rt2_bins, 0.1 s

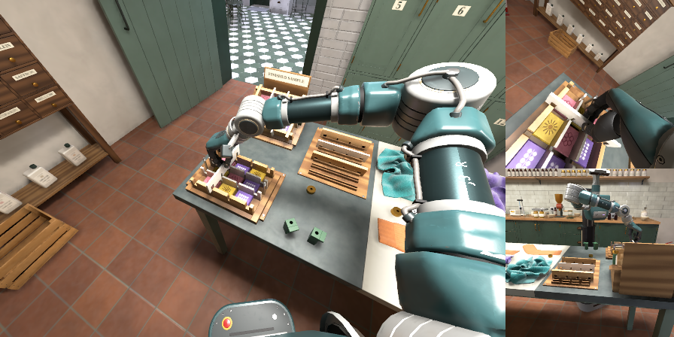R 527 44 97, -1 -4 -100, 48 88 -4, 2, tips 15 37 125, 23 55 125, 6 53 125, -10 40 64, -20 36 58. Base. Camera 130 -11 555, 62 -6 -78, -10 -99 0

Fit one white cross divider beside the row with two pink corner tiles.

0 128 128 125 128 128 128 255 128 128 128 128 128 128 128 128 128 128 128 128 128 128 128 128 128 128
